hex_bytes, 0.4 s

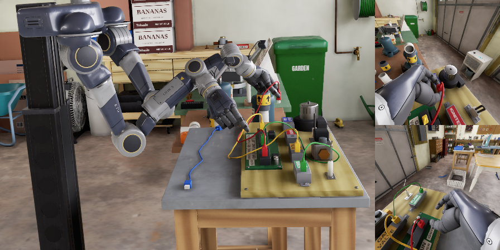R 149 411 1592, 61 80 -4, -3 -3 -100, 17, tips 15 24 125, 15 70 126, 6 43 74, -10 40 65, -21 40 59. L 300 385 1928, 60 78 -16, -26 0 -97, 7, tips 15 -33 124, 16 -63 125, 6 -45 62, -10 -43 56, -22 -42 51. Base. Camera 556, -1 24 97, 100 5 0

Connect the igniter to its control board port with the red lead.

79A9A06648E67F571ED2E8008008008008008008008008008008008007FA7F280A78EB4990E8E77EE6FBFFF800800800800800800800800800800800800800800800800800800
